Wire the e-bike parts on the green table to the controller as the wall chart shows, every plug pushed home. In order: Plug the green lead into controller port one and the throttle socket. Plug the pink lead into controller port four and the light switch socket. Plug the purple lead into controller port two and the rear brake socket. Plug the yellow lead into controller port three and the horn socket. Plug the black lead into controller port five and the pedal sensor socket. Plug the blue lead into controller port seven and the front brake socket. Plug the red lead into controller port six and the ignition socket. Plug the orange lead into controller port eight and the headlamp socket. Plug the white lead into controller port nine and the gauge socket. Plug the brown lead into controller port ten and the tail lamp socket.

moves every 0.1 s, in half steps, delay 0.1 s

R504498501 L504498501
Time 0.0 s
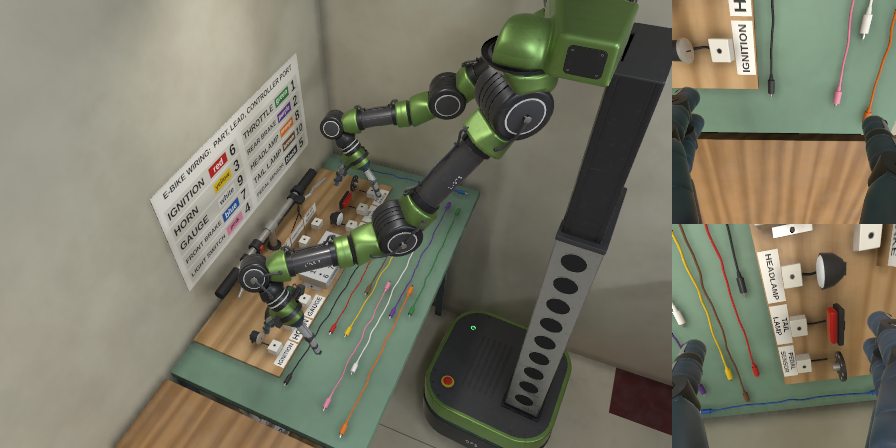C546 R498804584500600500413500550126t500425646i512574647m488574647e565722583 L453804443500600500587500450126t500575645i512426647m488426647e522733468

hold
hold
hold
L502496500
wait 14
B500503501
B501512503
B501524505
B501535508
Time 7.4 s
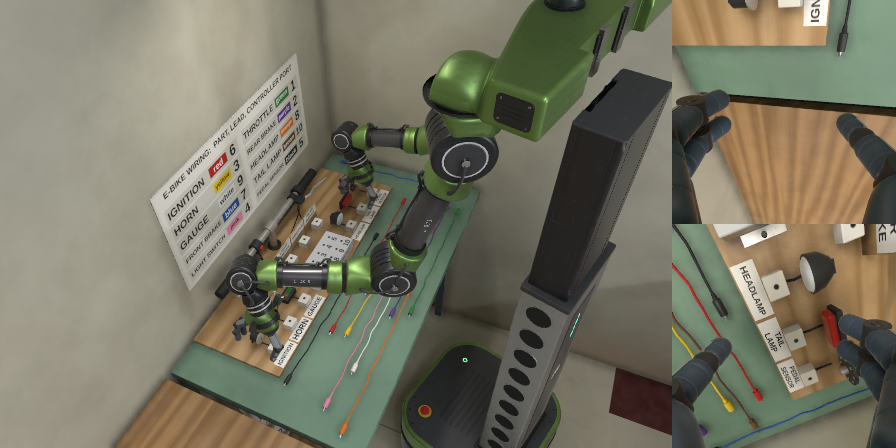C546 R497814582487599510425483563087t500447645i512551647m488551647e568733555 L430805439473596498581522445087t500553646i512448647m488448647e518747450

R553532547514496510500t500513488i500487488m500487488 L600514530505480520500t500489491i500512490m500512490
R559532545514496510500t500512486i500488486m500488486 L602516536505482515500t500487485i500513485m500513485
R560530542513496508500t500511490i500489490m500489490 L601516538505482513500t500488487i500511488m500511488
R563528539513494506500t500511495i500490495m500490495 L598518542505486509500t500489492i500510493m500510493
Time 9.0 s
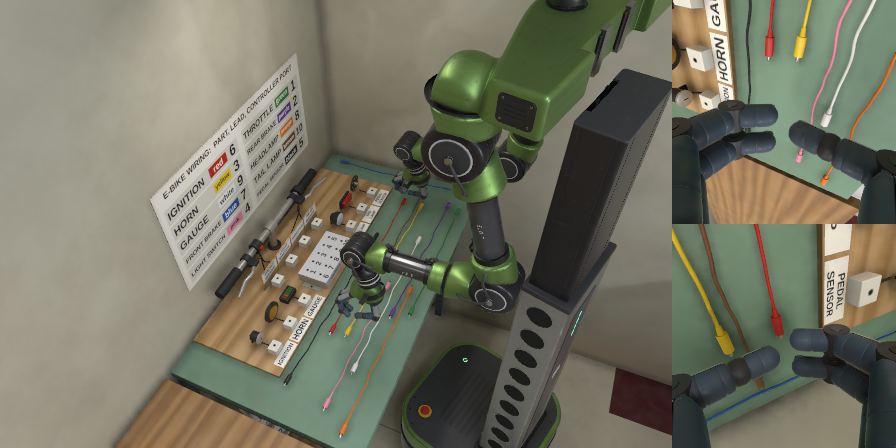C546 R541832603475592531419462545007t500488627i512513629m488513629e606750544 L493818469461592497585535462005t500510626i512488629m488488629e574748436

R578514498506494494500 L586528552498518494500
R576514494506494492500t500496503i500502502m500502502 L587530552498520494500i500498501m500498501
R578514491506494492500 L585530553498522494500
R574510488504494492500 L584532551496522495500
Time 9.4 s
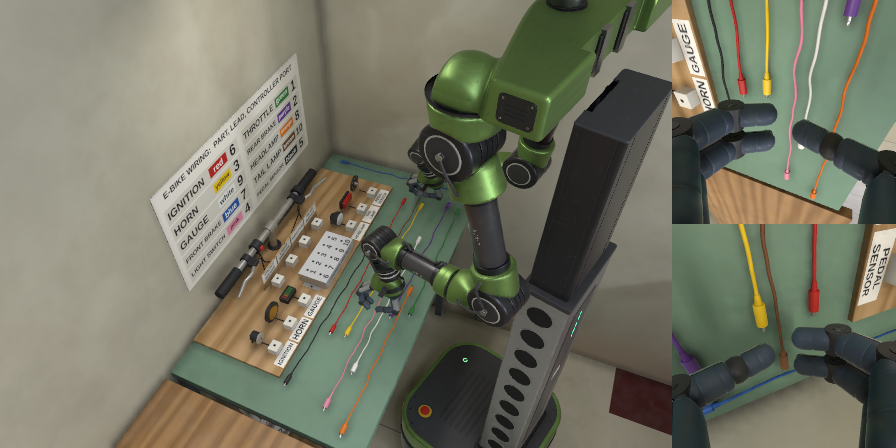C546 R553834603477591533416464541012t500485630i512514631m488514631e614752539 L507823478463593500582533453011t500515629i512486631m488486631e572746427

R576510486504494492500 L584534551496520495500
R575510484503494490500 L584536551495516498500
R576510481503494490500 L582538551495512498500
R575508479500494489500 L581542548493502498500
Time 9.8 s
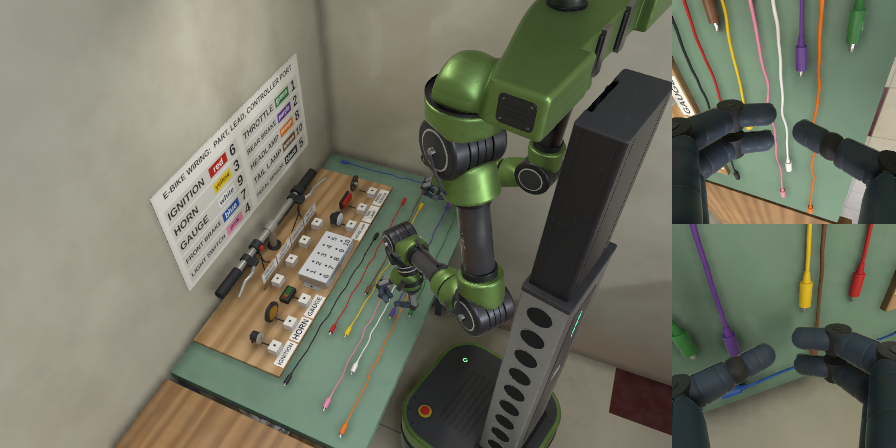C546 R564836601480592534413467537012t500485630i512514631m488514631e621752533 L519828485464593501577530444012t500515629i512486631m488486631e563746421

R575508478500494489500 L574544541491490499500
R574508476500494489500 L559540528489478500500
R570506475500494489500 L540532517491472499500
R548504481 L524520506493478498500
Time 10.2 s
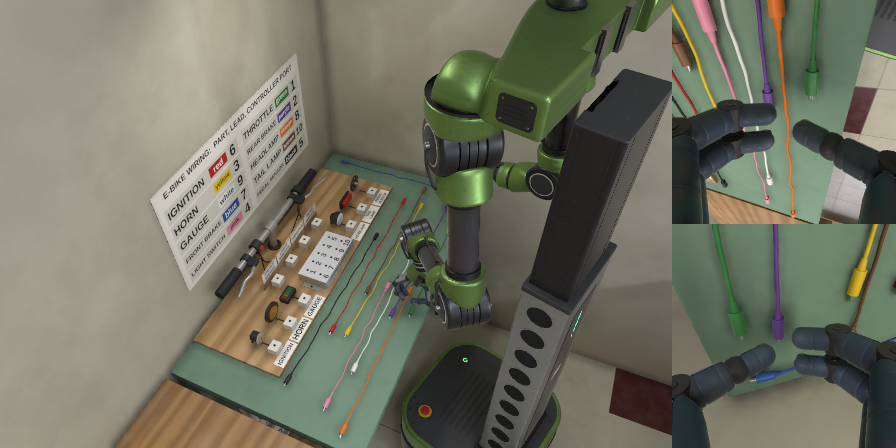C546 R578838597484593534410473534012t500485630i512514631m488514631e627752527 L532836492464593493580527446012t500515629i512486631m488486631e553749425

R526500489
R509500495
hold
hold
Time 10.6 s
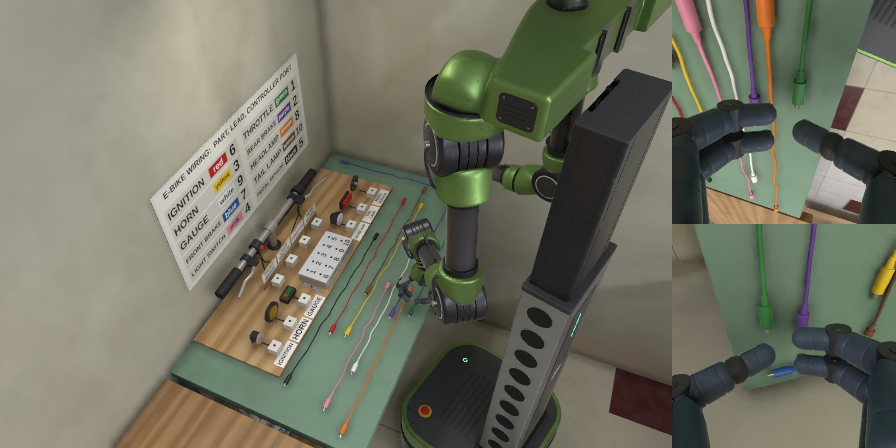C546 R583838595486593533409475532012t500485630i512514631m488514631e630751523 L534838493465593488584525452012t500515629i512486631m488486631e552750428

R501514496501502496500 L501514502497498497500
R501530491503506490500 L504530505492496494500
R502542489504508486500 L505542507487494494500
R502544489505508485500 L505546507487494494500
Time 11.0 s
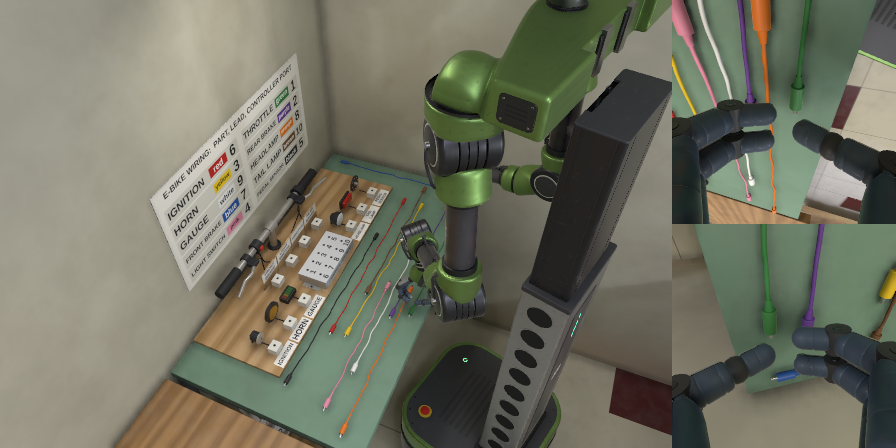C546 R583840594488593534409477533012t500485630i512514631m488514631e629751524 L534840493467593487585523452012t500515629i512486631m488486631e552750431

R501542491501508485500 L504542505488494491500
R501538496498506488500 L503538501492496490500
R501534497497504491500 L501532497495496491500
R501528497 L501528497
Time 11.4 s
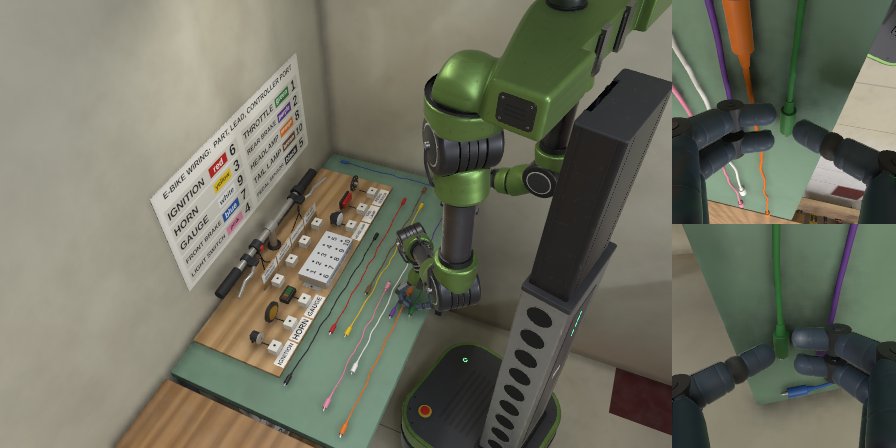C546 R583848593499594535409485537012t500485630i512514631m488514631e625752529 L535848494472594479587515454012t500515629i512486631m488486631e550751439

R501518497 L501520497
hold
Rt500499501 Lt500501501
hold
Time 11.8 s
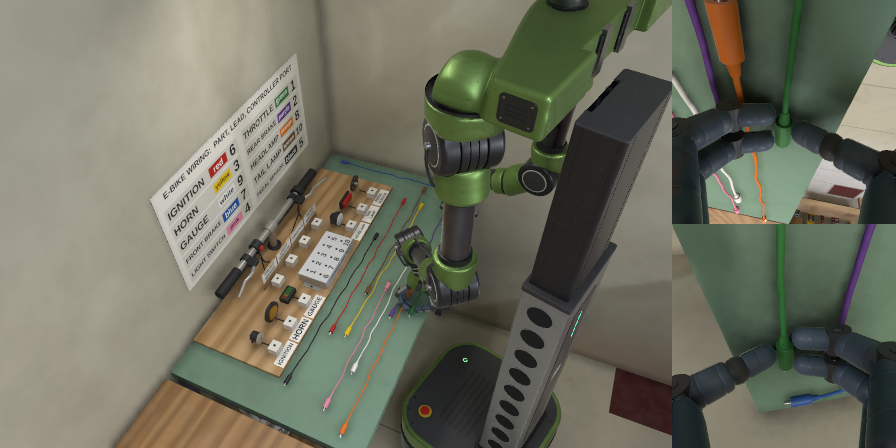C546 R583851593500594535408486538011t500486628i512514631m488514631e622752531 L535851493474594478588514454011t500514628i512485630m488486631e550752442

Rt500498502 L500504500t500502502
hold
Rt500503501i500495500m500495500 Lt500497502i500505501m500505500
Rt500504501
Ri500495500m500495500 Lt500497501i500505500m500505500
Rt500499500i500500501m500499499 Lt500502501i500502501m500500499
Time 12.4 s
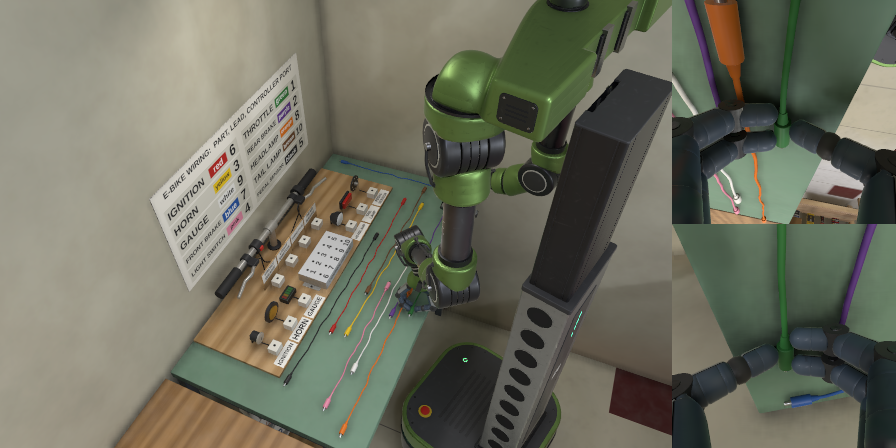C546 R583851593500594535408486538008t500487629i512513630m488513631e622752531 L535851494474594478588514454008t500513628i512487630m488488631e550752442

Rt500506497i500495498m500494497 Lt500495497i500504498m500505497
Rt500512492i500490495m500489494 Lt500488493i500509495m500511494
Rt500516489i500487493m500486492 Lt500483489i500513493m500515492
Rm500486491 Lt500485490
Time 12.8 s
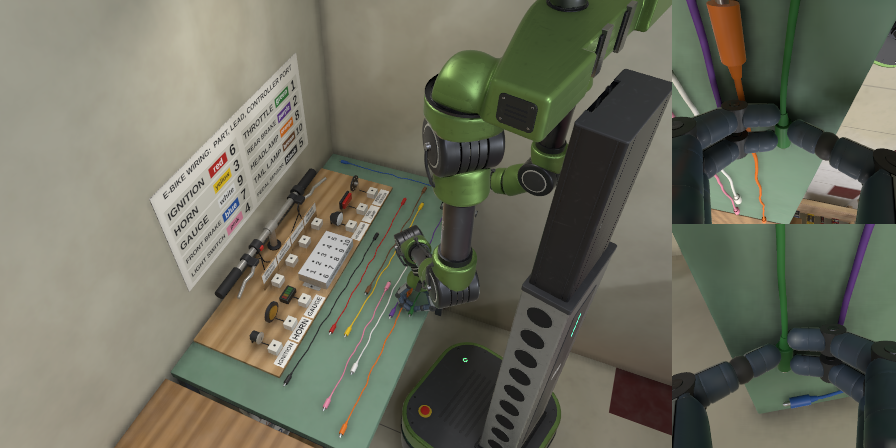C546 R583851593500594535409486538005t500489628i512511630m488511631e622752531 L535851494474594478588514454005t500511628i512489630m488489631e550752442

Lt500487491
Lm500515491
R503498497501500502500 L501498497501502502500
R504488499502498506500 L501486497502504506500
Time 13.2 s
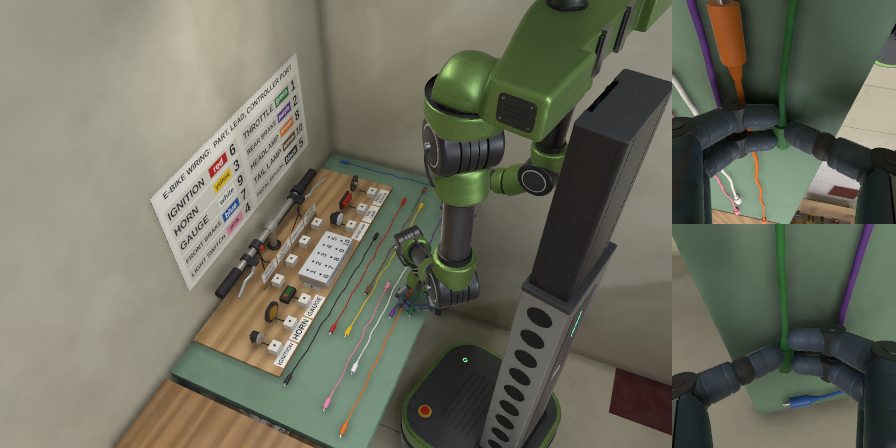C546 R583851593500594535409486538003t500491626i512511630m488511631e622752531 L535851494474594478588514454003t500509627i512489629m488488632e550752442

R500470494502504512500 L501470502509500507500
R492448488499514520500t500512493i500489494m500487492 L499448509517490507500t500488493i500512494m500514492
R481432481493526528500t500509495i500491495m500489493 L495434517525482506500t500491495i500509495m500511493
R473426478490532531500 L491426522531478504500
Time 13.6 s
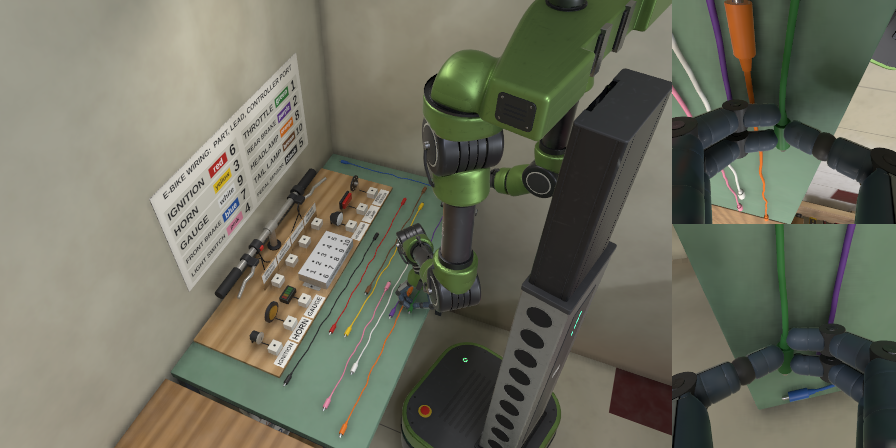C546 R583847593496594535410481540002t500491627i512511630m488511632e626752528 L535847495471594482588518455003t500509627i512489630m488489632e551751437

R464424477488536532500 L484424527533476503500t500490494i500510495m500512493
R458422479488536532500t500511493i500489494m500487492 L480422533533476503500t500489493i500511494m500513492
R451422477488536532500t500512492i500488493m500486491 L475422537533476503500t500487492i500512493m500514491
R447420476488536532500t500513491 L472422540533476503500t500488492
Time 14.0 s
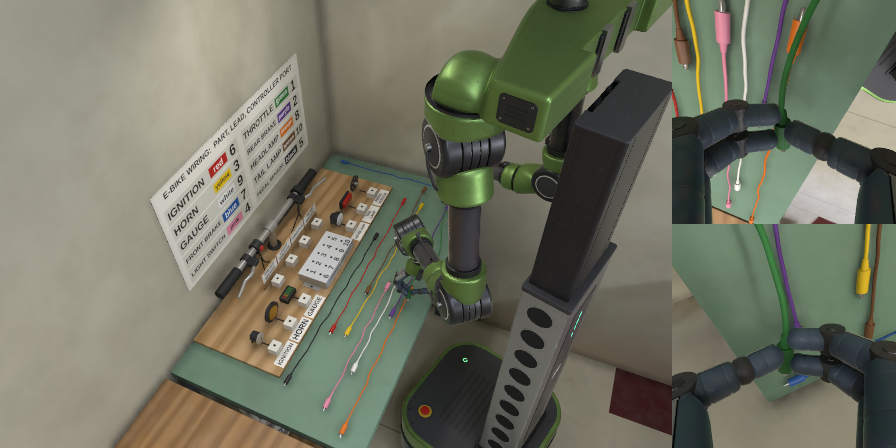C546 R577835589485594532424469558003t500491627i512511630m488511632e630751524 L533834499471596495592526472003t500509627i512489631m488489632e554749428

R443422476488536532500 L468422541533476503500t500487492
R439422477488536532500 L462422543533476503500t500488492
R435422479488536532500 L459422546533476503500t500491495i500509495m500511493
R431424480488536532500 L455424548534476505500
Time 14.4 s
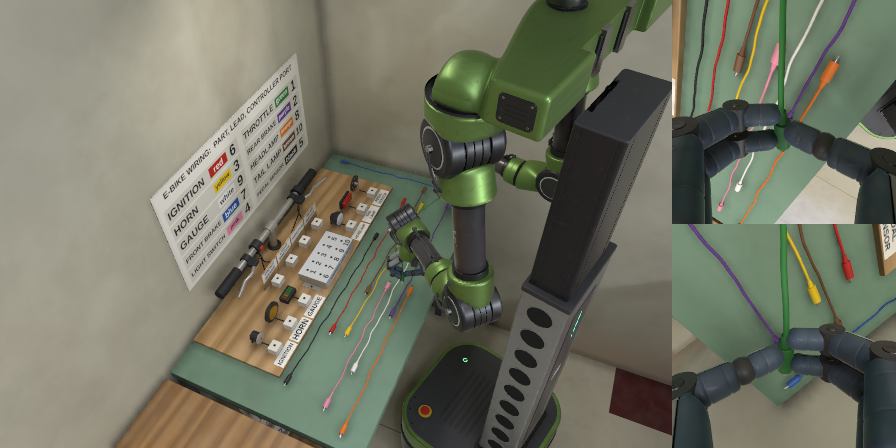C546 R567822585475592530445461574002t500491627i512510630m488511632e632751522 L527822506470595509595531490003t500509627i512489631m488489632e558748424

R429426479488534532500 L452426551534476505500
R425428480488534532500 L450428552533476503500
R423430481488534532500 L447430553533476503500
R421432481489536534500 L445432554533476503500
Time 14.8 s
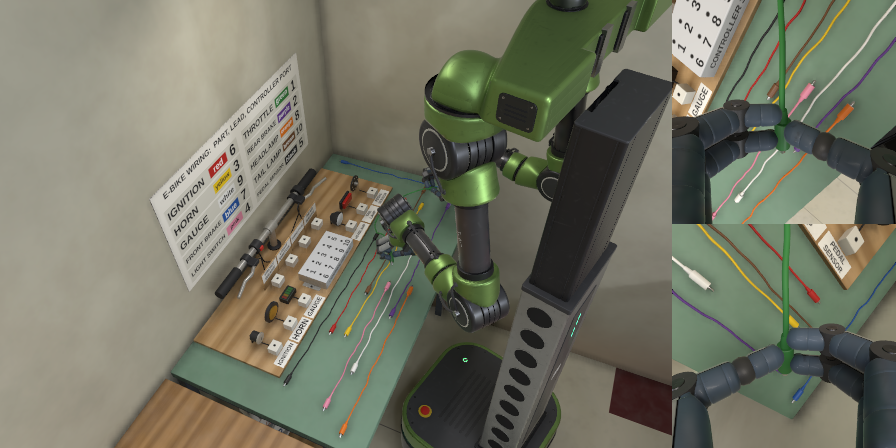C546 R555809582465589530468459585002t500491627i512510630m488511632e633751522 L519809515466591522594533509002t500509627i512490630m488489632e561748424

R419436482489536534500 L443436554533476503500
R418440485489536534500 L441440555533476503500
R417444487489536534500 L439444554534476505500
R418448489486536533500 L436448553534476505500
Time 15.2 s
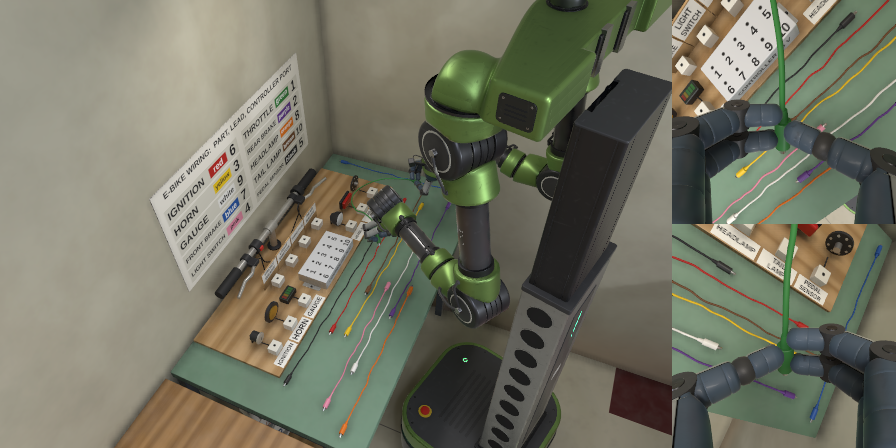C546 R541798579456583533495461592002t500491627i512510630m488511632e632751524 L510798525461586533591530528002t500509627i512490630m488489632e562749428

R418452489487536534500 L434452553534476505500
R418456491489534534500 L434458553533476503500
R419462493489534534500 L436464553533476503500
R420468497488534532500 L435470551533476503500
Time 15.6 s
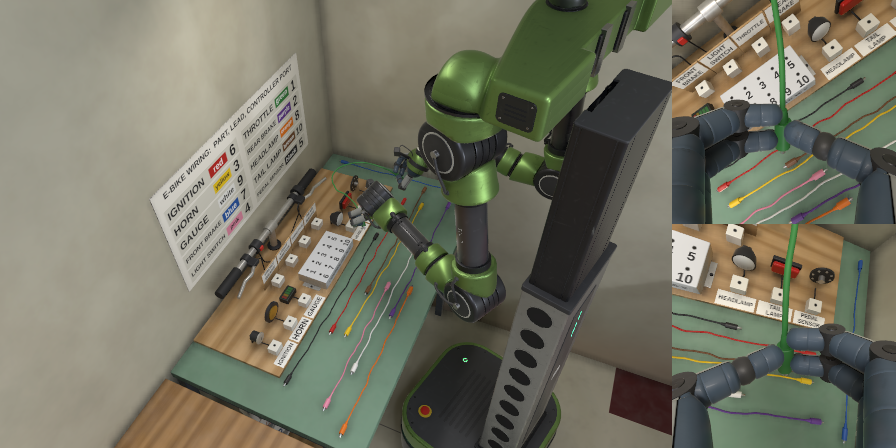C546 R527790578449577538521469593002t500491627i512510630m488511632e631751526 L499790534454578543585525546002t500509627i512490630m488489632e561750433

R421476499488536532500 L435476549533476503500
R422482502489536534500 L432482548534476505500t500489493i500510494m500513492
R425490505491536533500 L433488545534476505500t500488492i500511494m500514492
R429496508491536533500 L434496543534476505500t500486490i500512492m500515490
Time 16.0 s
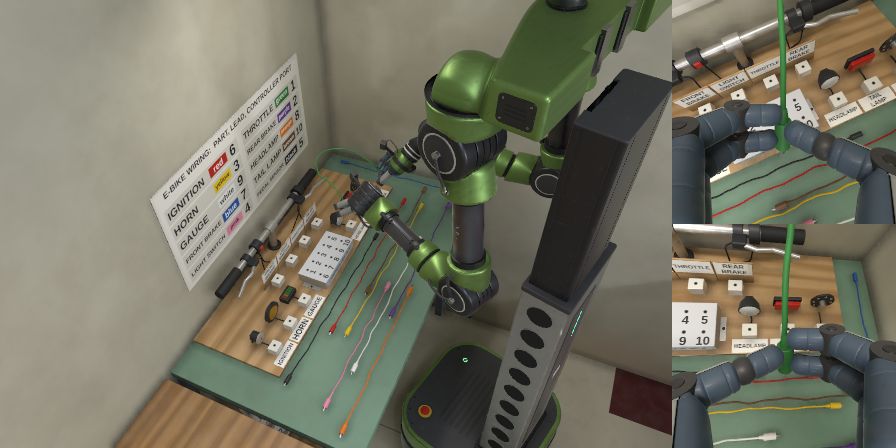C546 R513786578444570544544480588002t500491627i512510630m488511632e628752529 L487786543447569550578516561002t500509627i512490630m488489632e558751438

R443500508492530526500 L446500532527480503500
R466500506494518519500 L466502518518488502500
Lt500488491i500511493m500514491
Rt500510494i500490494m500488493 Lt500491494i500509495m500511493
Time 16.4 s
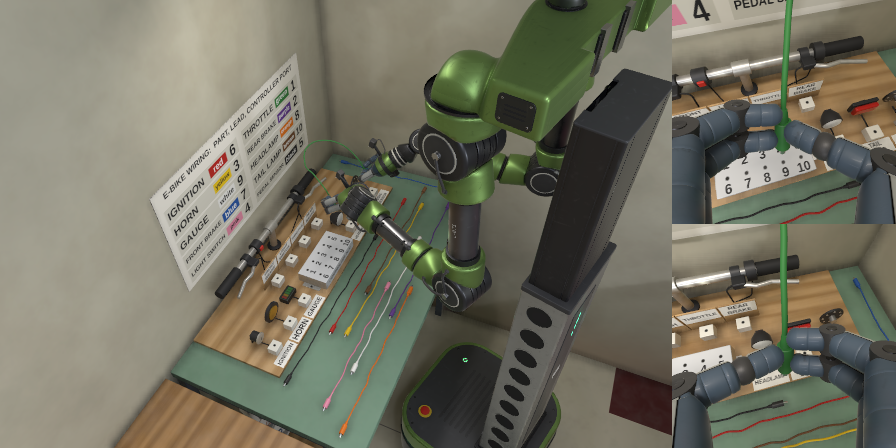C546 R503785580442564551561493579002t500491627i512510630m488511632e625752531 L477785549440559553570507572002t500509627i512490630m488489632e555751441

Rt500509495i500491495m500489493
L504498499
hold
hold
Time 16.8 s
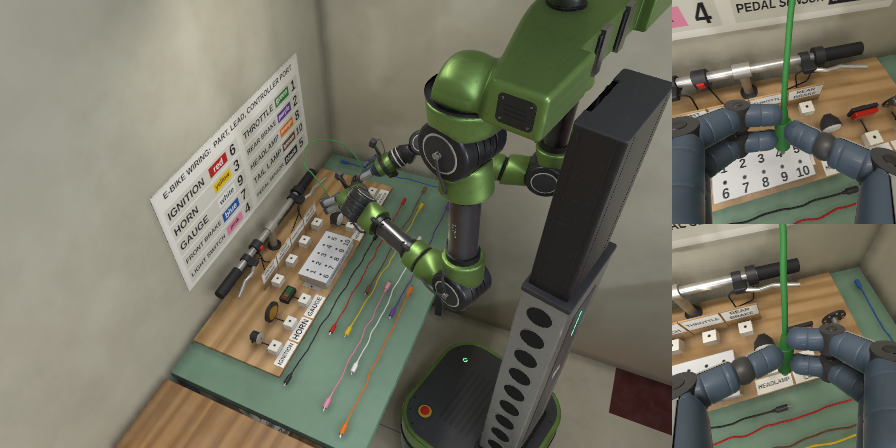C546 R503785580441563551562494578003t500491627i512511630m488511632e625752531 L477785549439559554569506572002t500509627i512490630m488489632e555751441

L502498499
L504498499
hold
L504498499
hold
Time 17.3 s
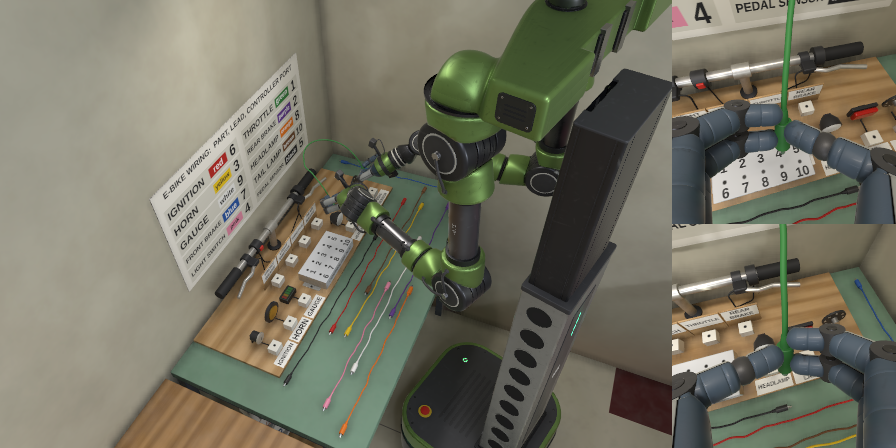C546 R503785580441563551562494579003t500491627i512511630m488511632e625752531 L477785550439559554569506572002t500509627i512490630m488489632e555751441

hold
B500500505
B500500518
B500500535
B500500551
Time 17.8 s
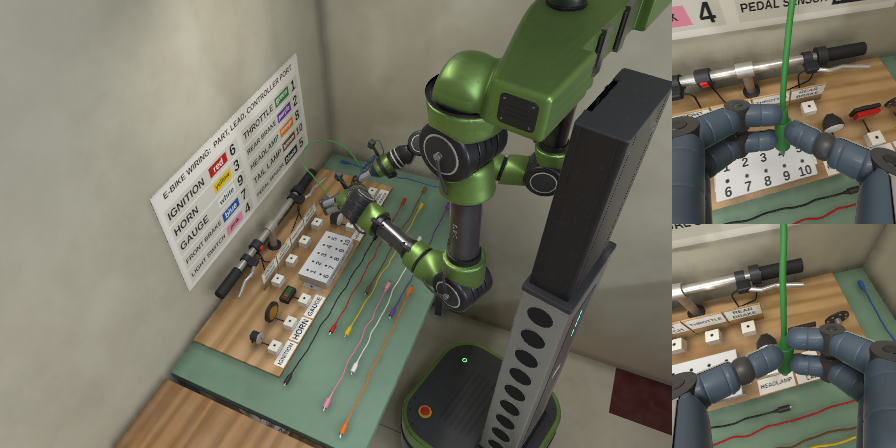C546 R501785578440563549560494580003t500491627i512511630m488511632e624752531 L476785547438559552568506573002t500509627i512490630m488489632e556751440

L501498498 B500499560
B500499563
B500500558
B500500547
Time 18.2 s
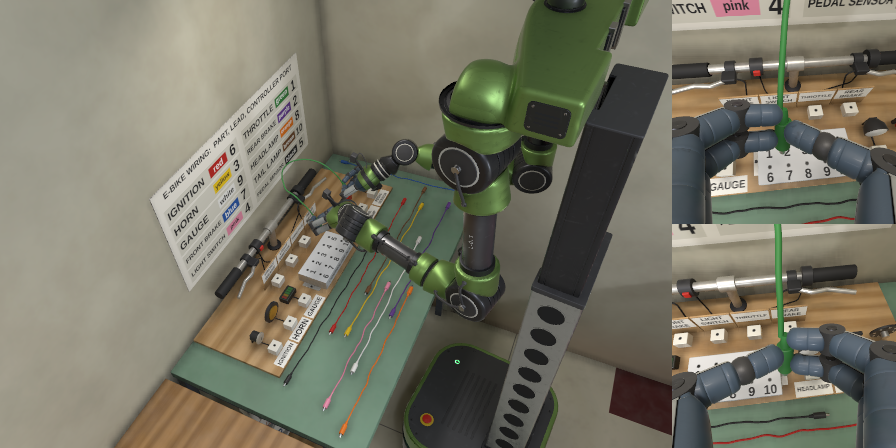C546 R488785563434563541548494587003t500491627i512511630m488511632e615752535 L467785529431559543557506582002t500509627i512490630m488489632e563751434

B499500530
hold
hold
hold
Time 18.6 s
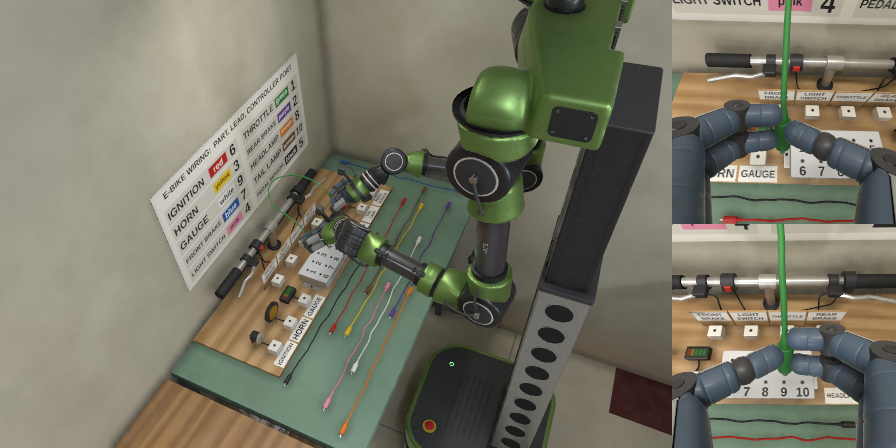C546 R478785549429563532537494593003t500491627i512511630m488511632e610752536 L463785513427559535547506588002t500509627i512490630m488489632e568751430

hold
hold
hold
hold
